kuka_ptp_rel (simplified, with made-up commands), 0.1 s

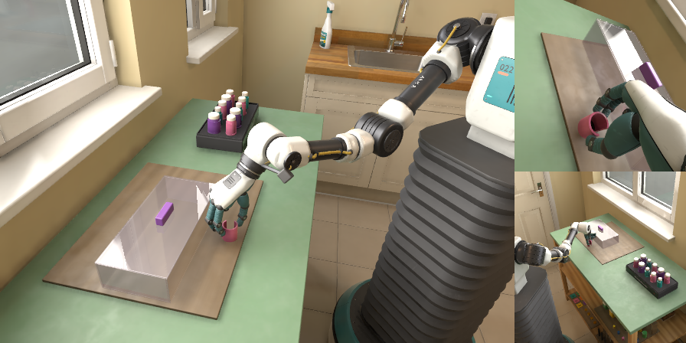R joints 48 -4 53 -3 -63 0, 689 -184 45, 0 0 -100, 100 5 0, 35, tips 15 20 125, 24 71 126, 6 70 126, -10 40 66, -21 39 59. Torso joints 378. Base. Camera 962 380 616, -43 -71 -55, -87 49 5

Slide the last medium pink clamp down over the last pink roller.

GRIP(18.2)
SET_thumb({thumb_x 0.0, thumb_y -1.1, thumb_z -0.5})
SET_index({index_x 0.0, index_y -2.0, index_z 0.0})
